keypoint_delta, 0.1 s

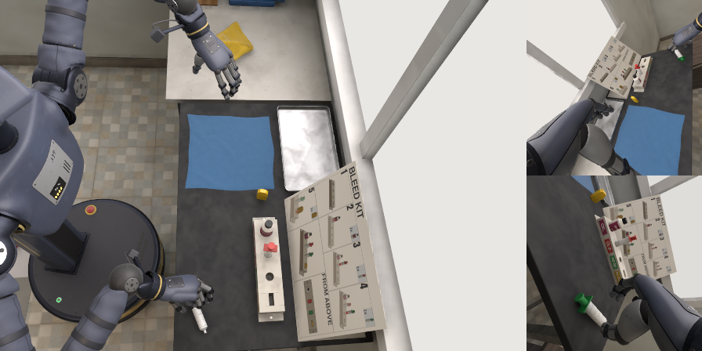R -62 1106 167, 28 87 -41, 90 -9 43, 47, tips 15 16 124, 23 78 126, 6 77 125, -10 40 66, -21 39 59. L -44 861 698, 0 100 0, -77 0 63, 96, tips 15 12 123, 21 -106 124, 4 -106 125, -13 -107 122, -28 -104 102. Base. Camera 1995, 10 89 44, 99 -11 0

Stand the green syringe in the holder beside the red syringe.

R500514500504498501496499497t500500500m500499500r500500499l500500499 L500500500 B500500500
